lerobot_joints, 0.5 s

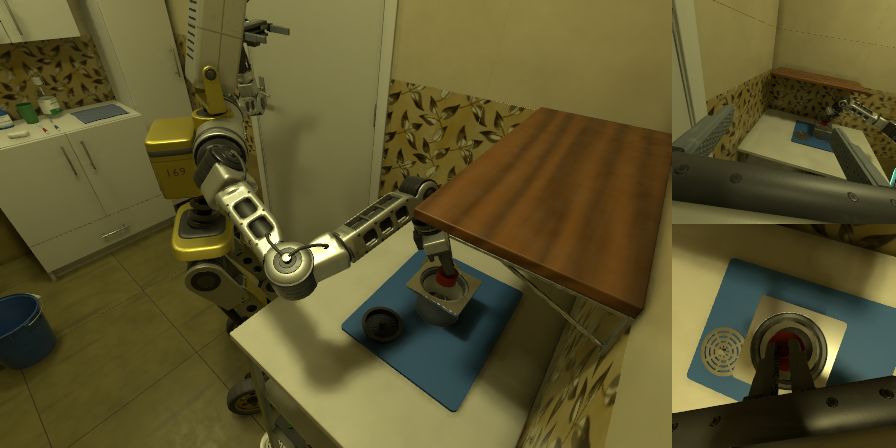R joints 52 67 -39 95 -122 86 42, 516 -454 978, 42 -19 -89, -41 -91 0, 13. L joints 48 61 46 123 -63 95 12, 251 309 1346, 71 -70 -7, -71 -70 -7, 110. Torso joints 403. Base. Camera 123 -913 1510, 21 77 -60, 97 -26 1
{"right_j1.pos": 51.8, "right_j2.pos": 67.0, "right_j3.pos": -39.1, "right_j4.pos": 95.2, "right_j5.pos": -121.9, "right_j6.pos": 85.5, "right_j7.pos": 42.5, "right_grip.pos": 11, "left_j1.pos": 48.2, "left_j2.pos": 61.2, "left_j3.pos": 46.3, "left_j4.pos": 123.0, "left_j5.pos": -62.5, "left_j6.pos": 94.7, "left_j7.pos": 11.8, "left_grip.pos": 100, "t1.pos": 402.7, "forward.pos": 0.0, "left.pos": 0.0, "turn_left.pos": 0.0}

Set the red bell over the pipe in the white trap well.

{"right_j1.pos": 50.0, "right_j2.pos": 66.4, "right_j3.pos": -39.9, "right_j4.pos": 96.4, "right_j5.pos": -123.3, "right_j6.pos": 84.2, "right_j7.pos": 44.8, "right_grip.pos": 0, "left_j1.pos": 48.2, "left_j2.pos": 61.2, "left_j3.pos": 46.3, "left_j4.pos": 123.0, "left_j5.pos": -62.5, "left_j6.pos": 94.6, "left_j7.pos": 11.8, "left_grip.pos": 100, "t1.pos": 402.7, "forward.pos": 0.0, "left.pos": 0.0, "turn_left.pos": 0.0}
